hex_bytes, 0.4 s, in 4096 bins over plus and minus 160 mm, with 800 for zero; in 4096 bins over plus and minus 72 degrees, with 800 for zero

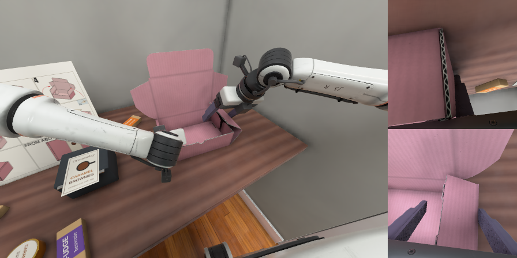R 95 312 407, -30 84 44, 93 16 33, 102. L -131 367 353, -28 62 73, -94 -1 -35, 9. Base. Head -13 43. Camera 387, 0 68 73, 100 0 0

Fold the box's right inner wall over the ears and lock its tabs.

8F673880F9838388EB33F800800800800800800FFF800800800800800
